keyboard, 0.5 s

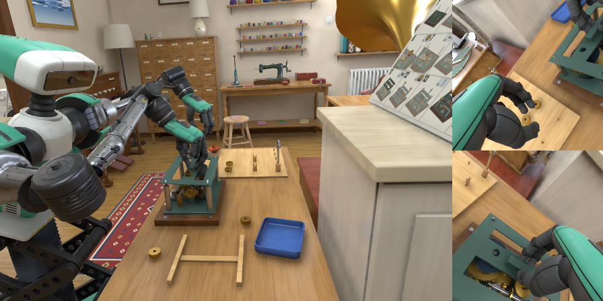R -111 308 789, -1 100 0, 100 1 -8, 8, tips 15 34 124, 23 58 126, 5 58 126, -10 40 57, -22 40 52. L -106 282 1005, -1 100 -1, -87 0 49, 21, tips 15 -30 124, 23 -67 125, 6 -66 125, -10 -40 65, -22 -39 59. Base. Camera 435, -2 33 94, 100 6 0

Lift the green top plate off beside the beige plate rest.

R> d3 r32 s20 q2 x8 index 0 -1 0 middle 0 -1 0 ring 0 1 -1 little 0 1 -1 L> a1 r4 s3 z4 thumb 0 4 1 middle 1 -2 0 ring 0 0 1
